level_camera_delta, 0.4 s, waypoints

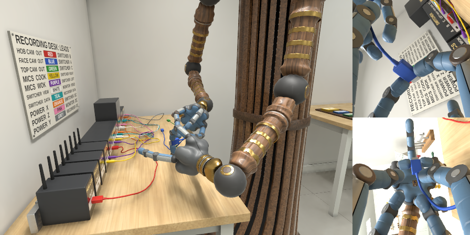R 22 252 772, -41 17 -90, 72 66 -20, 40, tips 0 -28 179, 29 0 179, -7 31 180, -28 0 179. L -26 274 713, -55 -7 83, 1 100 9, 16, tips 0 18 161, 95 27 182, 0 -17 162, -115 0 177. Base. Camera 436, -1 25 97, 100 3 0

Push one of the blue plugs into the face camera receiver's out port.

R496504502500502504525t500500500i500500500m527524504r500500500 L501506505505498492485t500495497i521473495m500508494r499500500 B500500500
